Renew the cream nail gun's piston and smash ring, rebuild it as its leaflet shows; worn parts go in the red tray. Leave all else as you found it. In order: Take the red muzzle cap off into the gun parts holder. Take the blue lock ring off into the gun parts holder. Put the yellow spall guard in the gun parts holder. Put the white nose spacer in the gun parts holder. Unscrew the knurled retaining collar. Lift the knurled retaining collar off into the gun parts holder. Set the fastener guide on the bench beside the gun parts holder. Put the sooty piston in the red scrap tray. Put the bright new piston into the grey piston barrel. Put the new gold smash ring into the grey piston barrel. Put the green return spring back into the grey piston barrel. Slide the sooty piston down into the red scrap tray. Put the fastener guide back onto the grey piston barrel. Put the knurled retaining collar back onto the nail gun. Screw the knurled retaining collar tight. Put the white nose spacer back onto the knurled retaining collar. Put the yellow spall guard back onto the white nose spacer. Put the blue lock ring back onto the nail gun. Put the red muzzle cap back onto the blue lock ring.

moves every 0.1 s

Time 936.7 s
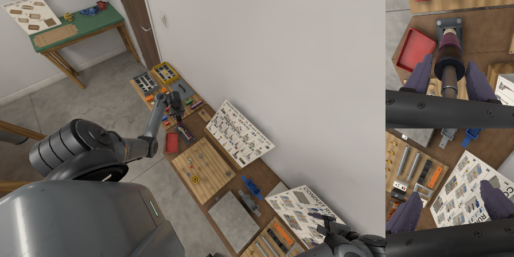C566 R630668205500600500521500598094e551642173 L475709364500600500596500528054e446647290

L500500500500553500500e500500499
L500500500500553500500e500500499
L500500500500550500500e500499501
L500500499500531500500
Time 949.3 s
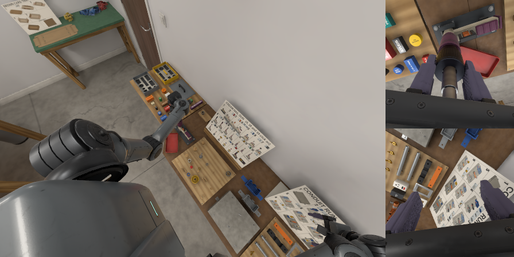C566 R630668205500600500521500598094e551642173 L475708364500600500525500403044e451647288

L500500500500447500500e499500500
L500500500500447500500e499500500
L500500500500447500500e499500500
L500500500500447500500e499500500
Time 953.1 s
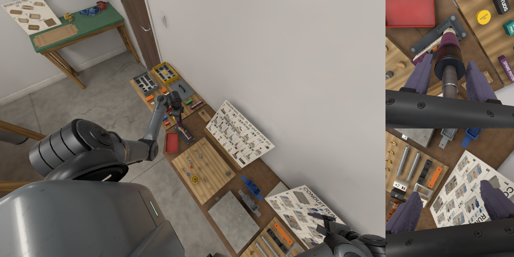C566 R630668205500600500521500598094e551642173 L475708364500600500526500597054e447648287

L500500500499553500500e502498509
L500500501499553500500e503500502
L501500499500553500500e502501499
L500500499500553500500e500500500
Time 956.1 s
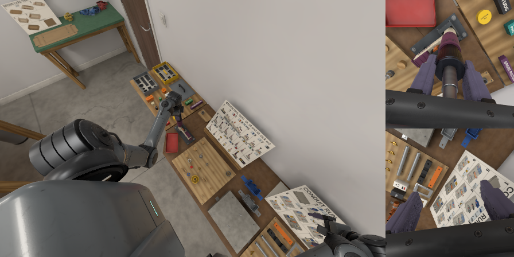C566 R630668205500600500521500598094e551642173 L475708364500600500506500600043e446650279

L500500500500446500500
L500500500500446500500
L500500500500447501500
L500500500500447500500
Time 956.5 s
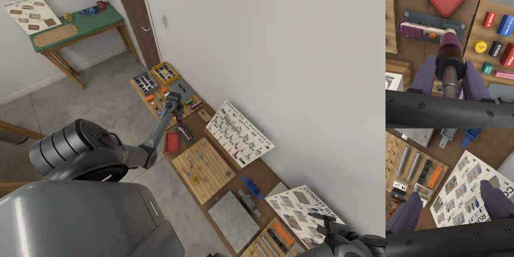C566 R630668205500600500521500598094e551642173 L475708364500600500431500572043e445650279

L500500500500446500500
L500500500500446500500
L500500500500447500500
L500500500500447500500
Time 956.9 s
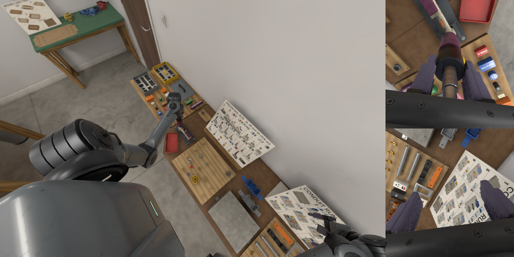C566 R630668205500600500521500598094e551642173 L475708364500600500400500497043e446650280

L500500500500446500500
L500500500500446500500e505497511
L500500500500446500500
L500500500500446500500
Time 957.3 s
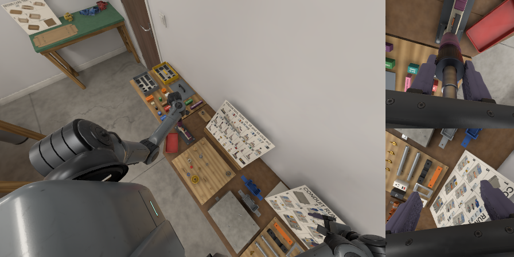C566 R630668205500600500521500598094e551642173 L475708364500600500427500431043e447649284

L500499500500446500500
L500499500500447500500
L500499500500447500500e504498507
L500498500500446500500e499500502
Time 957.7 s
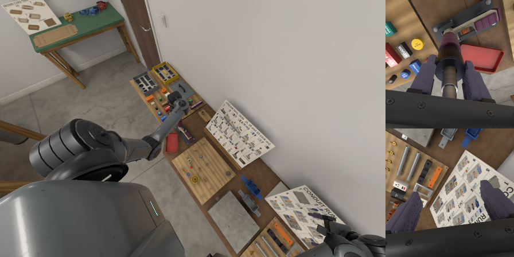C566 R630668205500600500521500598094e551642173 L475708364500600500501500400043e450647288

L500498500500446500500e497500500
L500498500500446500500e497500500
L500497500500450500500e497500501
L500498500500470500500
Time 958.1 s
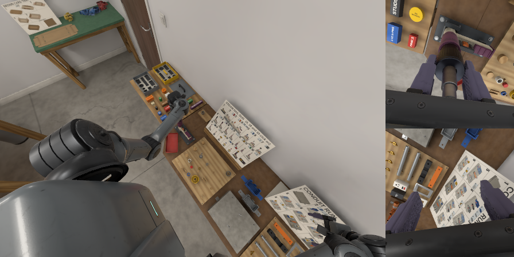C566 R630668205500600500521500598094e551642173 L475707364500600500577500436043e449647289

L500499500500490500500
hold
hold
L500492501
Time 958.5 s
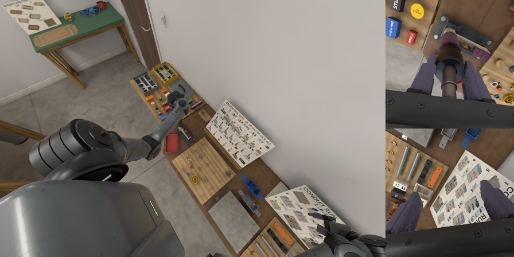C566 R630668205500600500521500598094e551642173 L475707364500600500579500439043e449647289

L500484501e480501504
L500476501500500500500
L500470500
L500467501e473495511
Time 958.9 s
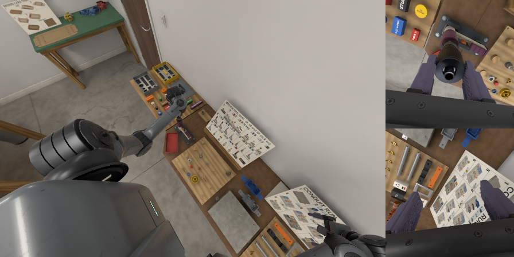C566 R630668205500600500521500598094e551642173 L475695365500600500579500439043e438646293

L500467500
L500468499
L501468500500501500500e486496507
L504474496500508500500e496502494
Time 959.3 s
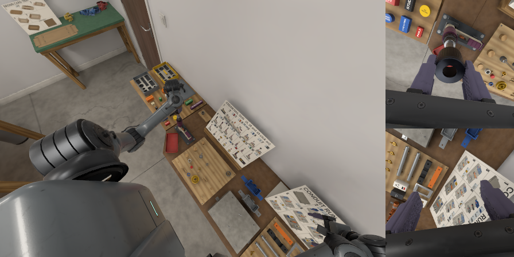C566 R630668205500600500521500598094e551642173 L476682364499600500578501437043e429644297

L509484488500515499500e504507484
L516495478500518499500e506508479
L522504470500518500500e504507479
L526511466500518500500
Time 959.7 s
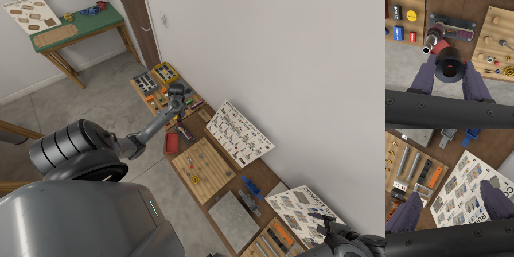C566 R630668205500600500521500598094e551642173 L483681353500600500558500419043e431647289

L527517464500518500500
L527520464500518500500
L527522464500518500500
L527522465500518499500
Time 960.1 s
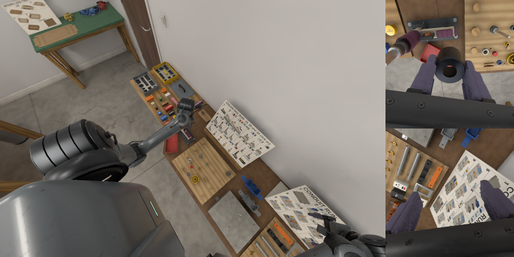C566 R630668205500600500521500598094e551642173 L494689339499600500536501407043e432649280

L527522465499518499500
L527522465499518500500
L526521465500518500500
L526521465500518500500
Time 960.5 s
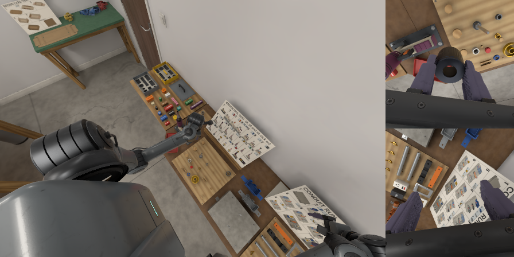C566 R630668205500600500521500598094e551642173 L507700322499600500506500400043e435650273

L527522465500518499500
L527522465500518499500
L526521465500518500500
L526521465500518500500
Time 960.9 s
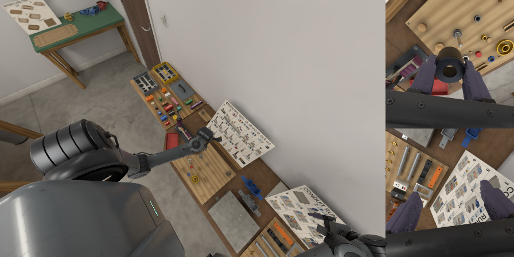C566 R630668205500600500521500598094e551642173 L519710306499600500478500403043e439651268

L527521465500518499500
L527522465500518499500
L526522465500519500500
L524525468500518500500
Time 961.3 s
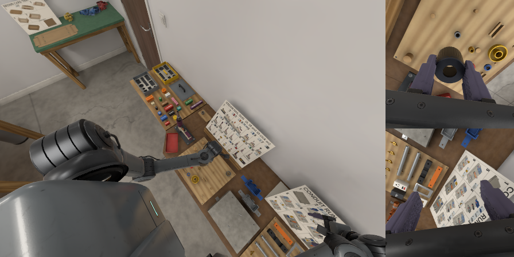C566 R630668205500600500521500598094e551642173 L531721290499600500451500413043e446651264

L522530470500518499500
L518537476499518499500
L513541483499518500500e521497498
L508543490500518500500
